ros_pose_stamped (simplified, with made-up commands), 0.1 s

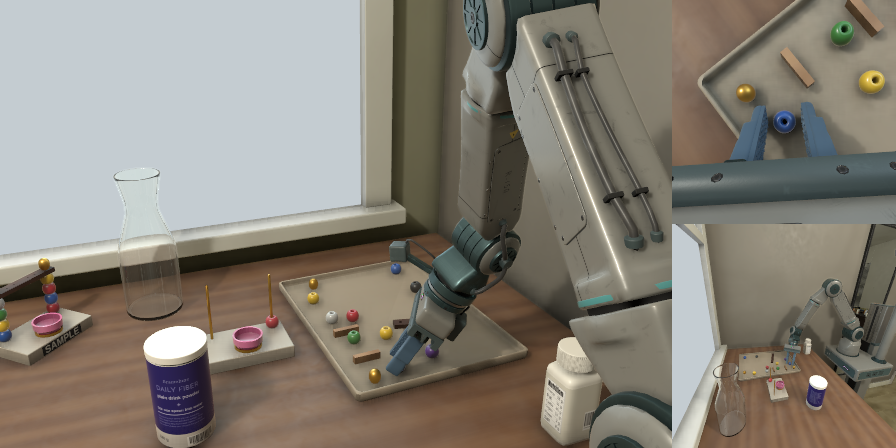R 532 7 24, 26 43 -86, 85 -53 -1, 31. Base. Camera -185 346 541, 88 -30 -36, -33 -94 -2
pose: {position: {x: 0.5324, y: 0.0075, z: 0.0239}, orientation: {x: -0.843, y: -0.469, z: -0.228, w: 0.130}}
gripper: {position: 0.0309}
base: {forward: 0.0000, left: 0.0000, turn_left: 0.000}

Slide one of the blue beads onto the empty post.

pose: {position: {x: 0.5324, y: 0.0077, z: 0.0240}, orientation: {x: -0.844, y: -0.469, z: -0.228, w: 0.130}}
gripper: {position: 0.0169}
